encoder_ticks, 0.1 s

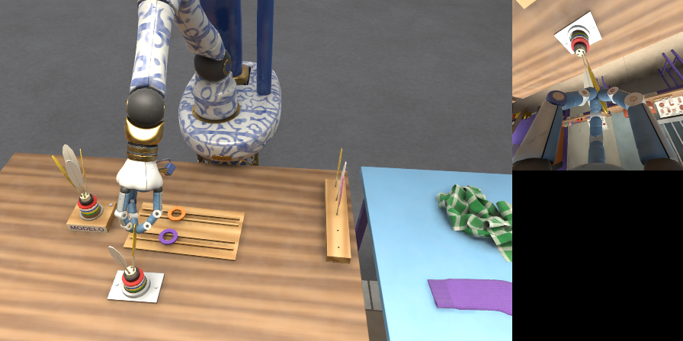R joints 23 25 21 99 -26 28 -19, 647 -78 216, 51 -11 -85, 74 57 37, 0, tips 0 -10 144, 5 6 143, -6 0 142. Torso joints 571. Base. Camera 1155 207 885, -72 -5 -69, -7 100 1
2309,2334,2290,3172,1754,2369,1828,0,0,-10,144,5,6,143,-6,0,142,571,0,0,2048

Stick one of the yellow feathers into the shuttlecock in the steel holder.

2309,2334,2289,3174,1753,2365,1828,0,0,-6,142,0,0,139,1,0,140,571,0,0,2048
